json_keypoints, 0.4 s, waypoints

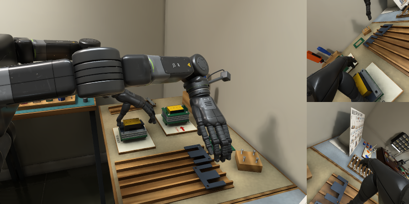R 632 -310 145, 0 -8 -100, 2 -100 8, 96, tips 16 -23 117, 21 116 118, 4 116 119, -13 117 115, -28 113 96. L 482 -21 80, 6 -1 -100, -98 20 -6, 96, tips 16 20 118, 21 -113 120, 4 -99 125, -13 -114 118, -28 -111 98. Base. Camera 321 -784 529, 26 87 -42, 96 -28 0
{"right": {"points": [632.7, -299.5, 264.7, 631.3, -251.9, 140.2, 633.5, -367.5, 150.0], "thumb": [15.6, -22.6, 117.3], "index": [21.2, 115.7, 118.2], "middle": [4.3, 116.1, 119.5], "ring": [-12.6, 117.1, 115.2], "little": [-27.9, 113.2, 95.8]}, "left": {"points": [474.2, -20.2, 199.8, 425.2, -9.9, 76.3, 538.6, -33.0, 83.8], "thumb": [15.9, 20.3, 117.9], "index": [21.3, -113.1, 119.9], "middle": [3.8, -98.6, 125.1], "ring": [-12.6, -113.8, 117.8], "little": [-28.0, -110.8, 97.8]}, "base": [0.0, 0.0, 0.000]}

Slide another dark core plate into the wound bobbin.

{"right": {"points": [634.4, -298.0, 173.8, 632.9, -250.2, 49.3, 636.1, -365.7, 59.0], "thumb": [15.5, -22.8, 117.2], "index": [21.1, 115.7, 117.8], "middle": [4.4, 116.2, 119.4], "ring": [-12.6, 116.7, 115.3], "little": [-28.0, 113.9, 94.9]}, "left": {"points": [496.3, 52.9, 215.3, 453.5, 78.3, 91.6, 553.7, 20.3, 99.5], "index": [21.3, -112.9, 120.0], "middle": [4.4, -98.4, 125.0], "ring": [-12.6, -114.0, 117.8], "little": [-28.0, -110.8, 98.0]}, "base": [0.3, -0.1, 0.000]}
